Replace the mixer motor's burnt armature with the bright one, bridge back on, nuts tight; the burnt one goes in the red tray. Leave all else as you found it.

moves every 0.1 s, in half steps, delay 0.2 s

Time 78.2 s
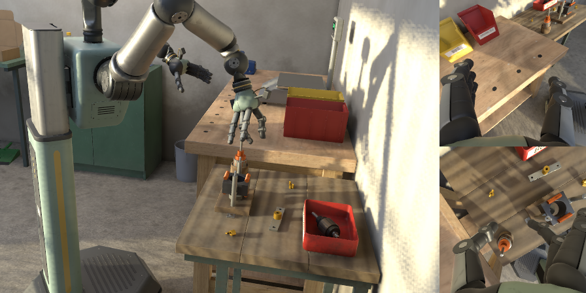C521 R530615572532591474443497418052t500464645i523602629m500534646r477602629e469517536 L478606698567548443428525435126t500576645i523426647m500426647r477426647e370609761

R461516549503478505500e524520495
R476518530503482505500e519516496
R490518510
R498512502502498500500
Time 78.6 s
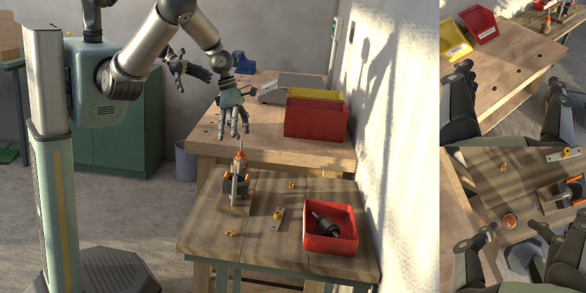C521 R521618584533592481457497410052t500464645i523602629m500534646r477602629e473519537 L478606698567548443428525435126t500576645i523426647m500426647r477426647e370609761

R498506500
hold
hold
hold
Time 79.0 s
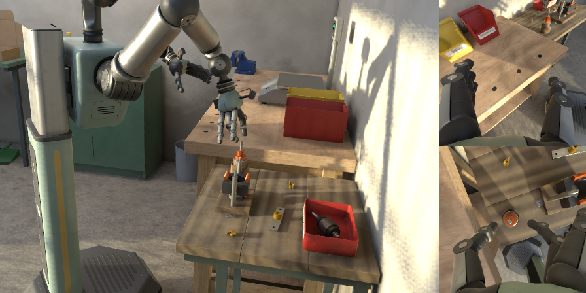C521 R521620584533593482458497409052t500464645i523602629m500534646r477602629e474519537 L478606698567548443428525435126t500576645i523426647m500426647r477426647e370609761

hold
hold
R501500496
R503500496
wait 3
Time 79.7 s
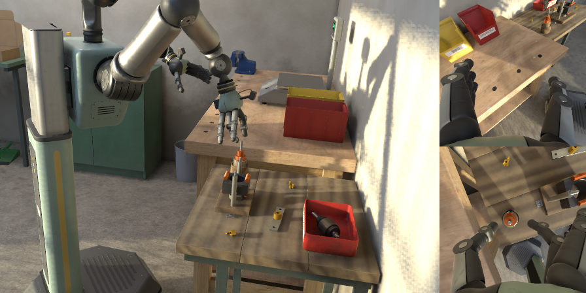C521 R522621584533593482458497409052t500464645i523602629m500534646r477602629e474520536 L478606698567548443428525435126t500576645i523426647m500426647r477426647e370609761

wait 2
R500508502t500503500m500497500
R499520504t500505500m500495500
R501532504
R501538504t500505500m500495500
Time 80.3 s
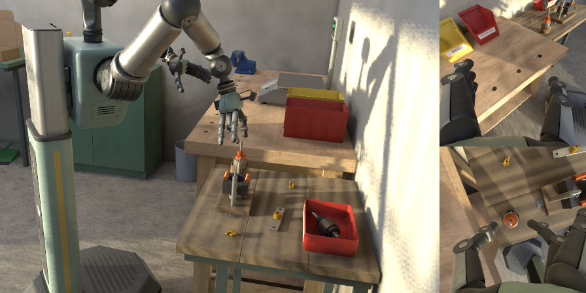C521 R522623584533593482458497409049t500466645i523602629m500532646r477602629e475520538 L478606698567548443428525435126t500576645i523426647m500426647r477426647e370609761

R500538502t500504500m500495500
R498534500t500505500
R496526499t500504500m500496500
R496520499t500505500m500496500
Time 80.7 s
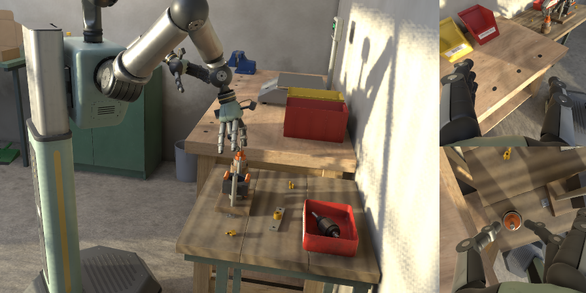C521 R523631585533593482458497409038t500471645i523602629m500527646r477602629e480523540 L478606698567548443428525435126t500576645i523426647m500426647r477426647e370609761

Rt500504500m500496500
R498502498t500504500m500496500
Rt500504500m500496500
Rt500504500m500496500
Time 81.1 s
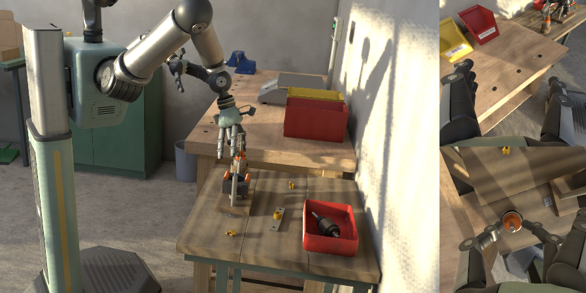C521 R522634585533593482458497409029t500476645i523602629m500522646r477602629e482524541 L478606698567548443428525435126t500576645i523426647m500426647r477426647e370609761

Rt500504500m500496500
Rt500504500m500496500
Rt500504500m500496500
Rt500499500m500496500
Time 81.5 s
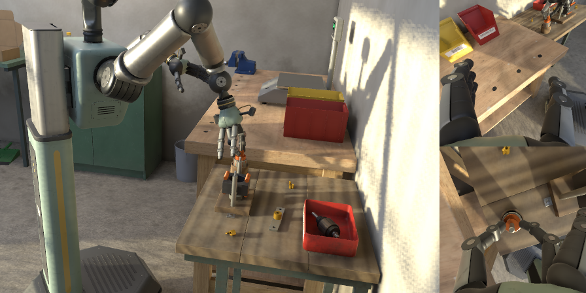C521 R522634585533593482458497409021t500480645i523602629m500518646r477602629e482524541 L478606698567548443428525435126t500576645i523426647m500426647r477426647e370609761

Rt500504499m500494498
Rt500512495i500496504m500482492r500496503
Rt500521491i500494505m500471485r500494505
Rt500523490i500494505m500469483r500494505
Ri500494505m500469483r500494505
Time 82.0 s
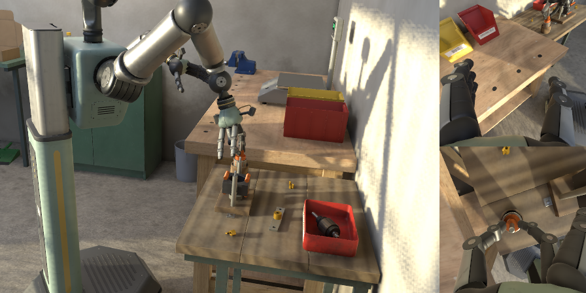C521 R522634585533593482458497409016t500481644i523600632m500515646r477599632e482524541 L478606698567548443428525435126t500576645i523426647m500426647r477426647e370609761

R498488500i500494505r500493505
R498474500i500493505r500493504
R498452500r500493504
R496430499r500493504
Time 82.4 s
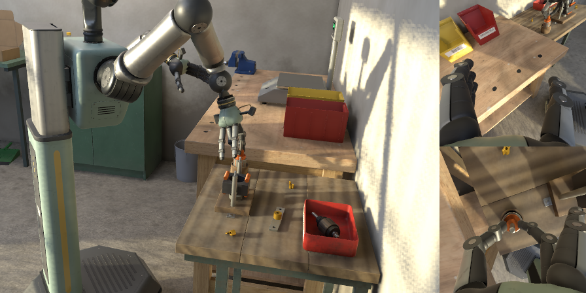C521 R522631585533593482458497409015t500482644i523591639m500515646r477590638e481523540 L478606698567548443428525435126t500576645i523426647m500426647r477426647e370609761

R497412493500504498500i500496502r500494503
R497400483500512498500i500496503r500494503
R495402462500516500500i500495503r500495503
R492412439500518500500
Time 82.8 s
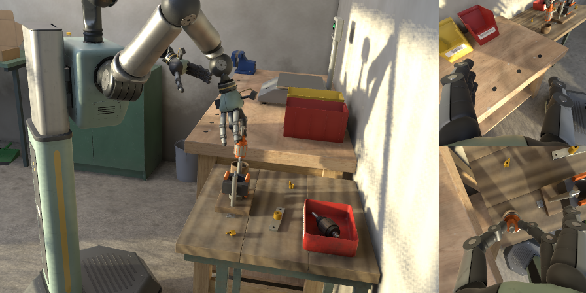C521 R522615583533593481454498411015t500482644i523587641m500515646r477583642e470518536 L478606698567548443428525435126t500576645i523426647m500426647r477426647e369609761

R490428416500518500500i500500499r500496502e428488461
R489448402500518500500i500500499e426490462
R489466396498518500500i500498501r500497501e426490471
R489484392498518500500i500495503e437502469
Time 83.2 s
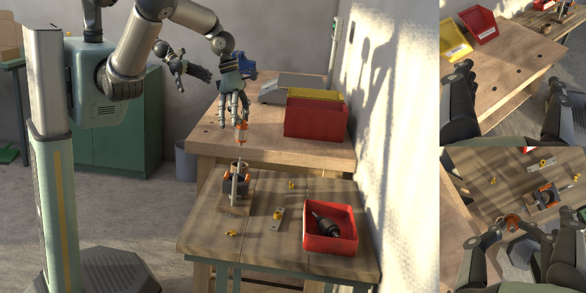C521 R521600567530593478443498418015t500482644i523584642m500515646r477579644e455516526 L478606698567548443428525435126t500576645i523426647m500426647r477426647e369609761

R489502394498518500500e455518462
R490522400498518500500e469524463
R492538421498518500500e478506487
R496544450498516500500e496498501
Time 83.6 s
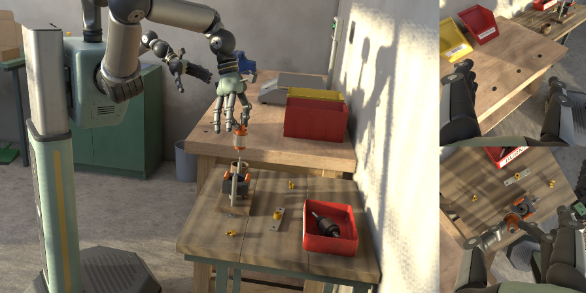C521 R518602542526593473432498427015t500482644i523580645m500515646r477578645e443519518 L478606698567548443428525435126t500576645i523426647m500426647r477426647e370609761

R497538477498510500500e510502500
R497528495e513506497
R496514499500502498500
hold
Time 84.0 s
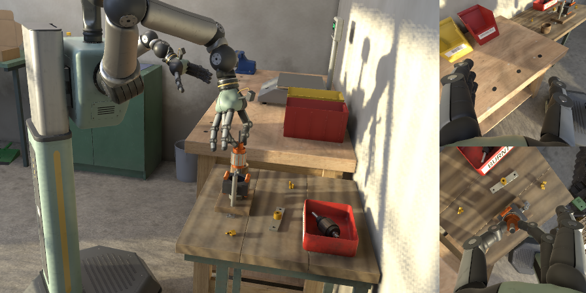C521 R518610537524593471427497431015t500482644i523579645m500515646r477578645e443520517 L478606698567548443428525435126t500576645i523426647m500426647r477426647e370609761

hold
hold
hold
hold
hold
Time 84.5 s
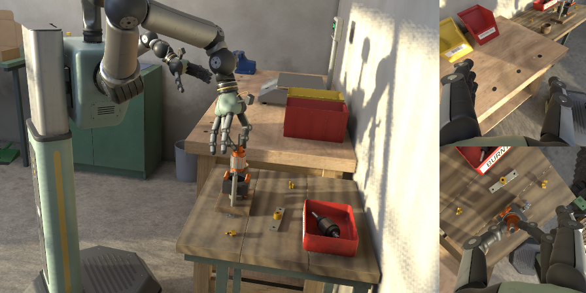C521 R518611537524593471427498432015t500482644i523579645m500515646r477578645e443520517 L478606698567548443428525435126t500576645i523426647m500426647r477426647e370609761

R496494501
hold
hold
hold
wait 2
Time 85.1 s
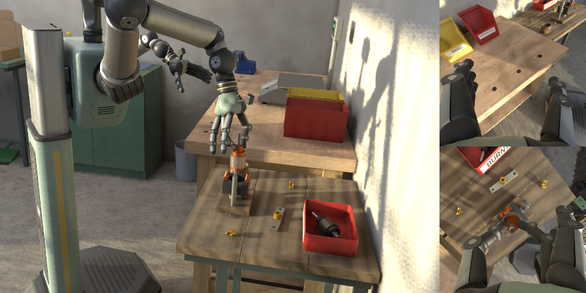C521 R518611537524593471427498432015t500482644i523579645m500515646r477578645e443520517 L478606698567548443428525435126t500576645i523426647m500426647r477426647e370609761

hold
R498506502498500502500
R500518502
R500530502498500502500
R498534502
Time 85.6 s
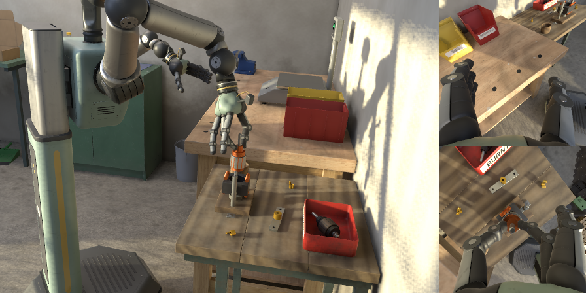C521 R518612537523593470427497432015t500482644i523579645m500515646r477578645e446521517 L478606698567548443428525435126t500576645i523426647m500426647r477426647e370609761

R496528501
R496518501
R496512501
R498508500
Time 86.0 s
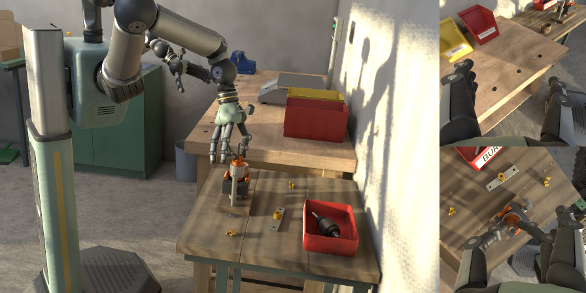C521 R518620537523593470427496432015t500482644i523579645m500515646r477578645e450523516 L478606698567548443428525435126t500576645i523426647m500426647r477426647e370609761

R498508500
R496510501
R496512501
R496516499
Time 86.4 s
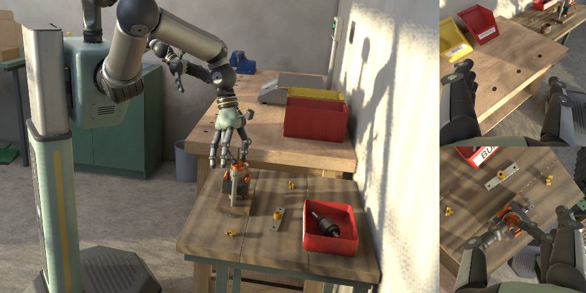C521 R518623537523593470427496432015t500482644i523579645m500515646r477578645e451524516 L478606698567548443428525435126t500576645i523426647m500426647r477426647e370609761

R496514499
R498510502
R498508502
R498508502
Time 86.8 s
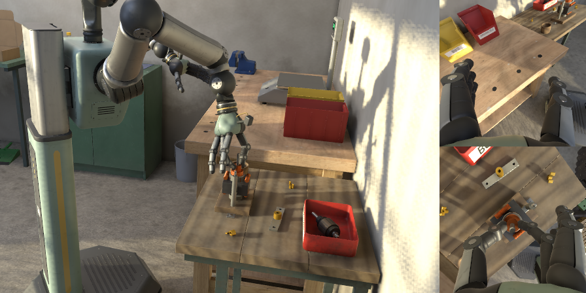C521 R518627537523593470427496432015t500482644i523579645m500515646r477578645e453526515 L478606698567548443428525435126t500576645i523426647m500426647r477426647e370609761

R498506502
R496506499
R496502499
hold
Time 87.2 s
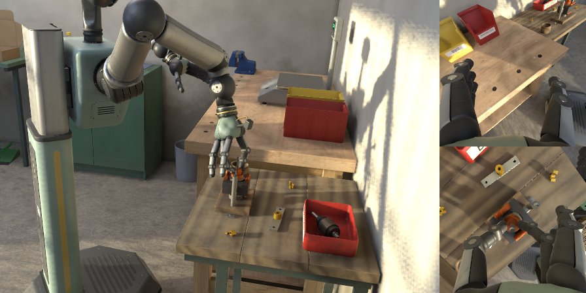C521 R518629537523593470427496432015t500482644i523579645m500515646r477578645e455527515 L478606698567548443428525435126t500576645i523426647m500426647r477426647e370609761

hold
R498500500t500516493i500501499m500476488
R498498500498500498500t500506498i500500499m500491497
R496494501500498500500t500499500i500500501m500500501
R498488502i500500501m500501500
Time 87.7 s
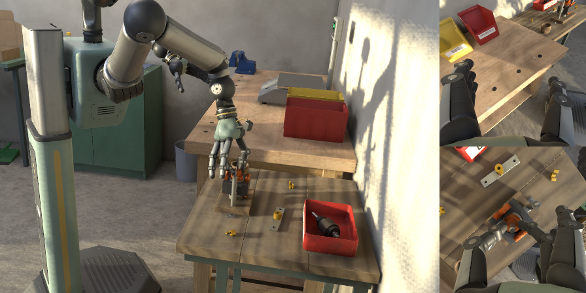C521 R518630537523592470427496432016t500482644i523579645m500515646r477578645e455527515 L478606698567548443428525435126t500576645i523426647m500426647r477426647e370609761

R498476500t500499500
R498462500i500501499m500500499
R498450500t500497500i500505497m500504500r500507497
R498446500t500495500i500515491m500506500r500516492
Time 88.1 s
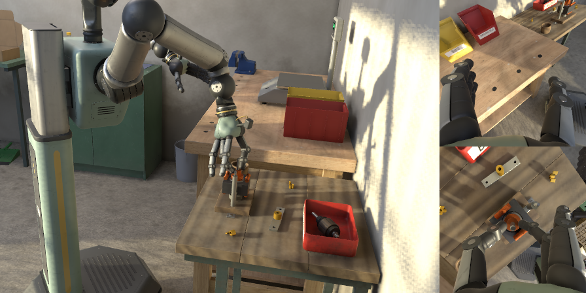C521 R518626537523592470427496431019t500480644i523578647m500517646r477578645e452525515 L478606698567548443428525435126t500576645i523426647m500426647r477426647e370609761

R496456499500502500500i500522485r500515492
R498470500i500516489m500503500r500513491
R498484500i500509493r500511492
R498494500i500506495r500509493
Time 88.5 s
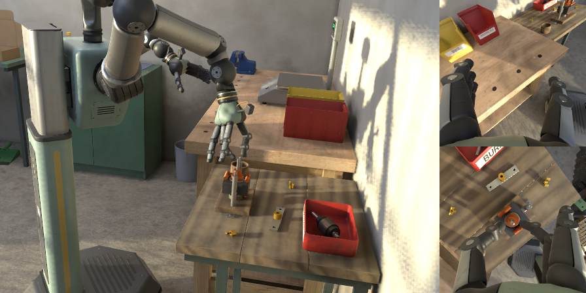C521 R518616537523592470427496432028t500476644i523591638m500522646r477592638e448522516 L478606698567548443428525435126t500576645i523426647m500426647r477426647e370609761

Ri500504496
Ri500505496
Rr500502498
Rr500502498
R505504495t500496500i500504497m500505500
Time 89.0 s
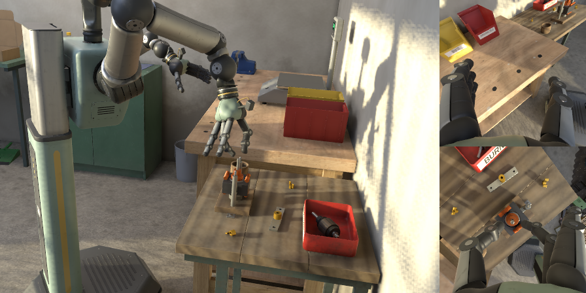C521 R518615537523592470427496432029t500476644i523594636m500522646r477601631e447522517 L478606698567548443428525435126t500576645i523426647m500426647r477426647e370609761

R517512485t500492500i500504497m500508500
R536522473i500504497
R558532457502498498500i500504496
R572538445i500504496
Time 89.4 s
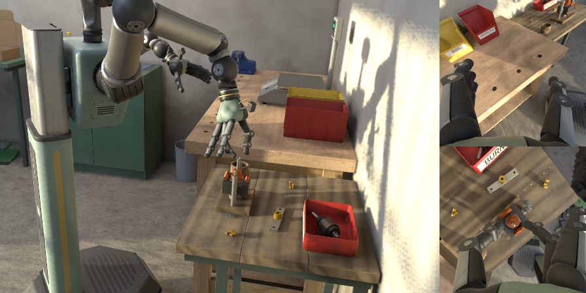C521 R521617535523593470427496432039t500471645i523598633m500528646r477601631e450524516 L478606698567548443428525435126t500576645i523426647m500426647r477426647e370609761

R577544440503500496500
R573550443
R566560448
R551564461501500496500
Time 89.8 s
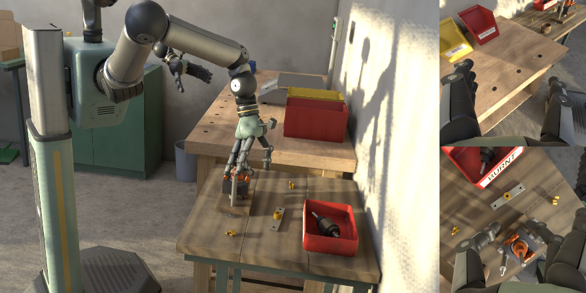C521 R537627523524593472427498432045t500468645i523602629m500530646r477601631e460532513 L478606698567548443428525435126t500576645i523426647m500426647r477426647e370609761

R529560477
R510548490
R500532498
R498516502
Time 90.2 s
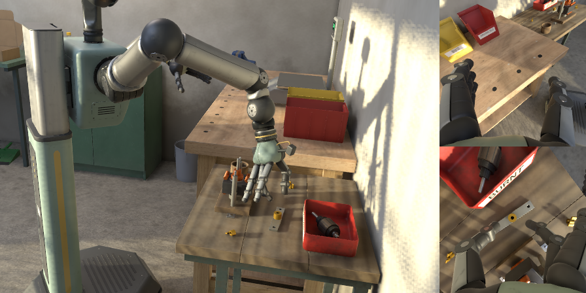C521 R546641516525593472427499432045t500468645i523602629m500530646r477601631e467540511 L478606698567548443428525435126t500576645i523426647m500426647r477426647e370609761

hold
hold
hold
hold
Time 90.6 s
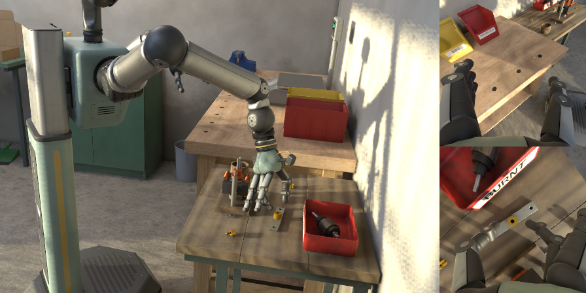C521 R546644516525593472427500432045t500468645i523602629m500530646r477601631e468541511 L478606698567548443428525435126t500576645i523426647m500426647r477426647e370609761

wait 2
R500506500500508500500t500503500m500497500r500502498
R502516500500518500500t500504500m500496500
R500524500500518498500t500504500m500496500
R500524498500510498500t500504500m500496500
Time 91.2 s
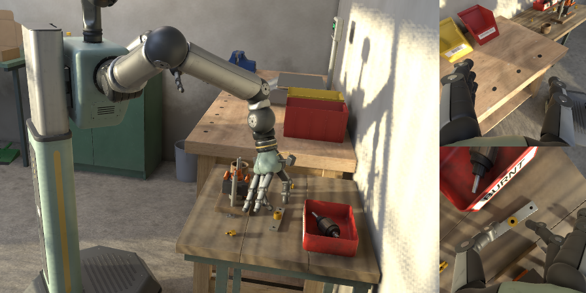C521 R547646516523593471423500437041t500469645i523602629m500528646r477600631e470544511 L478606698567548443428525435126t500576645i523426647m500426647r477426647e370609761

R498520500500504500500t500504500m500496500
R498514500t500504500m500496500
R496508499t500504500m500496500
Rt500504500m500496500
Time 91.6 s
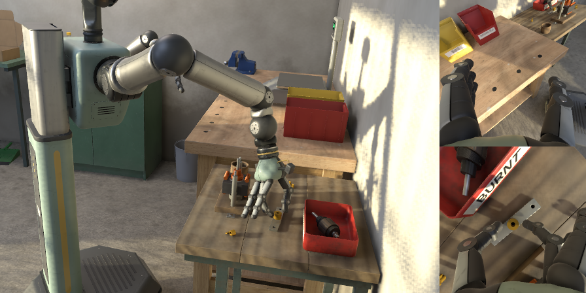C521 R547651515522593470420500441032t500474645i523602629m500524646r477600631e472547511 L478606698567548443428525435126t500576645i523426647m500426647r477426647e370609761

Rt500504500m500496500
Rt500504500m500496500
Rt500504500m500496500
Rt500504500m500496500
Rt500504500m500496500
Rt500501500m500498500
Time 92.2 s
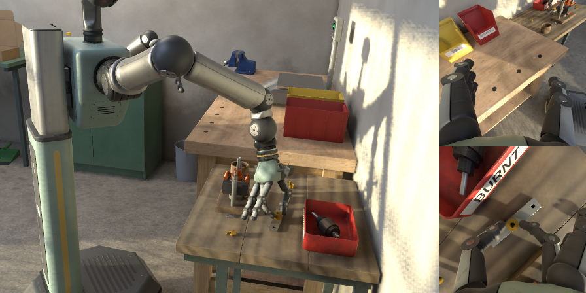C521 R547651515522593470420500440019t500481645i523602629m500517647r477600631e472547511 L478606698567548443428525435126t500576645i523426647m500426647r477426647e370609761

Rt500506498i500497503m500489496r500501499
Rt500512495i500495505m500480491r500497502
R498498502t500516493i500494505m500476488r500494505
Ri500494505m500478489r500494505
Rt500516494i500494505m500477490r500496503
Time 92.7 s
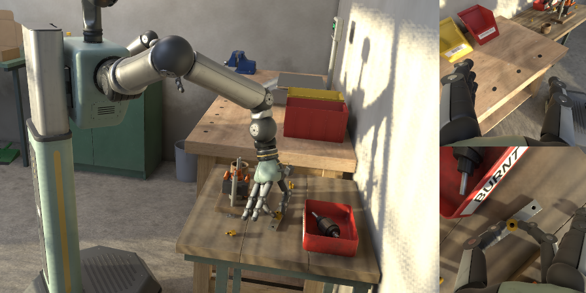C521 R547651515522593470420500440015t500482644i523599633m500514645r477595636e472547511 L478606698567548443428525435126t500576645i523426647m500426647r477426647e370609761

R498490500i500493505r500496503
R498476500i500493505
R493456503
R486432509500496500500i500495503m500477489r500498501
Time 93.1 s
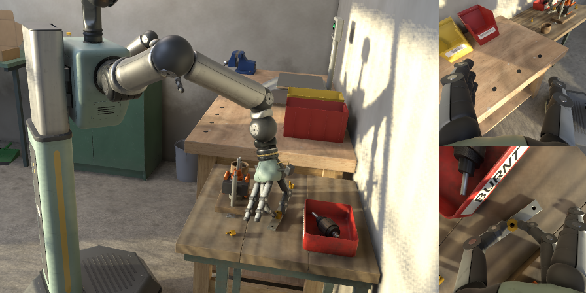C521 R547650515522593470420500441015t500482644i523591639m500515646r477591639e472546511 L478606698567548443428525435126t500576645i523426647m500426647r477426647e370609761

R476412516500494500500
R460408525500496500500
R450410535500496500500i500497502r500497502
R441418539500494500500e447448510
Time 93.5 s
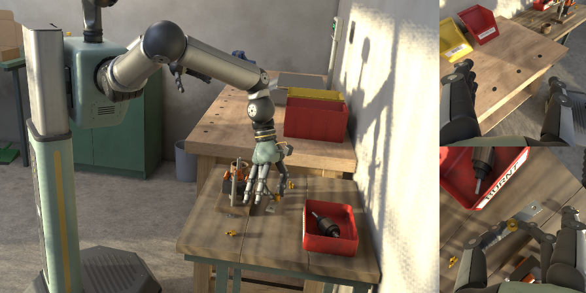C521 R542633519523593470421500438015t500482644i523586642m500515646r477588640e464536513 L478606698567548443428525435126t500576645i523426647m500426647r477426647e369609761

R436424544500494500500e443452511
R431436549502494500500i500500499r500499500e445462507
R429448549502494502500
R438464545500494500500i500500499
